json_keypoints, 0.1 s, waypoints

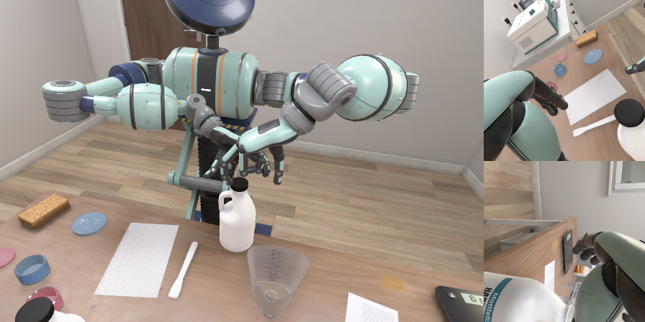R 376 174 932, 73 27 -63, -34 94 1, 96, tips 15 -30 112, 21 124 112, 4 124 114, -13 124 110. L 499 237 1029, 3 -2 -100, -25 97 -2, 81, tips 15 0 125, 24 -96 127, 6 -96 125, -10 -40 66. Camera 943 304 1348, -83 -17 -53, -23 97 5
{"right": {"points": [289.4, 142.5, 1008.0, 396.1, 119.8, 931.4, 356.9, 229.0, 932.4], "thumb": [15.1, -30.4, 111.8], "index": [20.6, 123.7, 112.5], "middle": [4.1, 123.8, 113.6], "ring": [-12.6, 124.1, 109.9]}, "left": {"points": [495.3, 239.5, 1149.3, 486.1, 286.3, 1028.1, 511.8, 188.4, 1030.6], "thumb": [15.1, 0.3, 124.8], "index": [23.5, -96.1, 127.2], "middle": [6.1, -95.8, 125.3], "ring": [-10.0, -39.8, 65.6]}}

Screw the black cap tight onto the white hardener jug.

{"right": {"points": [291.1, 126.3, 937.1, 408.4, 119.0, 874.2, 357.6, 223.3, 874.4], "thumb": [15.1, -20.9, 117.4], "index": [21.6, 115.3, 118.3], "middle": [4.1, 115.4, 119.5], "ring": [-12.6, 116.7, 115.7]}, "left": {"points": [446.9, 205.4, 1138.9, 439.3, 244.1, 1017.8, 460.9, 161.6, 1020.1], "thumb": [15.1, -7.5, 124.6], "index": [23.5, -88.4, 125.2], "middle": [6.1, -87.9, 125.3], "ring": [-10.1, -40.6, 63.9]}}
